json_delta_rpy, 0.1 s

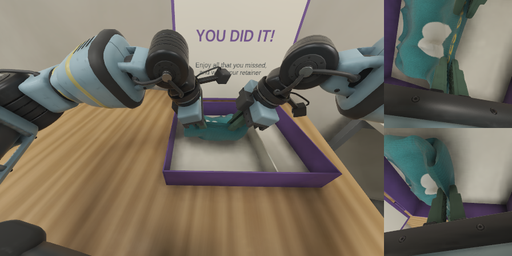R 551 -40 110, 20 39 -90, -94 -18 -28, 7. L 538 49 112, 34 -28 -90, -94 -20 -29, 6. Base. Head 12 42. Camera 242 18 360, 73 16 -67, 21 -98 0

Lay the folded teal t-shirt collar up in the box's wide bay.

{"right": {"position": {"x": -5.3, "y": -1.3, "z": -5.8}, "rotation": {"roll": -0.2, "pitch": 0.8, "yaw": 0.0}}, "left": {"position": {"x": -5.9, "y": -1.2, "z": -5.8}, "rotation": {"roll": -0.3, "pitch": 0.8, "yaw": 0.1}, "grip": 0.04}}
